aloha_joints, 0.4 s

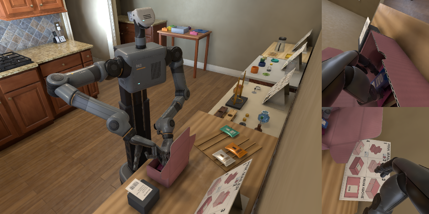R joints 33 93 -49 121 64 -21 -29, 599 -309 299, 60 -22 -77, 35 94 0, 96, tips 17 -13 122, 29 106 123, 6 107 125, -13 40 67. L joints 12 13 -63 92 -15 -45 5, 465 -99 57, 46 14 -88, -42 91 -8, 15, tips 17 -26 124, 26 -71 125, 6 -45 64, -14 -43 57. Torso joints 785. Base. Camera 1124 -607 971, -69 48 -54, 58 82 -2
[0.208, 0.223, -1.097, 1.608, -0.268, -0.792, 0.091, 0.16, 0.017, -0.026, 0.124, 0.026, -0.071, 0.125, 0.006, -0.045, 0.064, -0.014, -0.043, 0.057, 0.568, 1.627, -0.860, 2.114, 1.119, -0.370, -0.506, 1.00, 0.017, -0.013, 0.122, 0.029, 0.106, 0.123, 0.006, 0.107, 0.125, -0.013, 0.040, 0.067, 0.785, 0.000, 0.000, 0.000]

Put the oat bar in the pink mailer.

[0.224, 0.235, -1.115, 1.597, -0.272, -0.780, 0.124, 0.00, 0.018, -0.034, 0.122, 0.025, -0.063, 0.124, 0.006, -0.045, 0.064, -0.014, -0.043, 0.058, 0.567, 1.625, -0.860, 2.113, 1.116, -0.370, -0.505, 1.00, 0.017, -0.013, 0.122, 0.029, 0.106, 0.124, 0.006, 0.107, 0.125, -0.013, 0.040, 0.066, 0.785, 0.000, 0.000, 0.000]
